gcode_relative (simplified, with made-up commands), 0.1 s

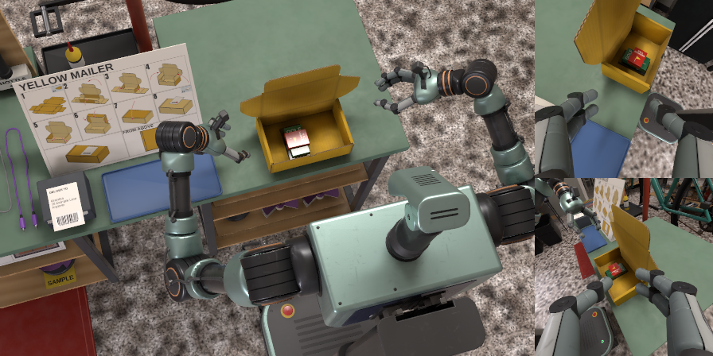R 482 -151 1095, 31 76 -57, 89 -44 -11, 31, tips 0 -24 145, 12 24 147, -12 23 146. L 483 215 994, 14 -58 -80, -90 -41 14, 72, tips 0 45 146, 12 -44 147, -12 -44 147. Base. Camera -164 356 2583, 32 -12 -94, -25 -97 4

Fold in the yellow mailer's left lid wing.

T1 G91 G1 X-0.5 Y0.3 Z0.3 A0.0 B0.0 C0.0 S31.1
T2 G91 G1 X-0.4 Y0.1 Z0.2 A0.0 B0.0 C0.0 S72.1
M100 (base) 10.1 3.1 0.4
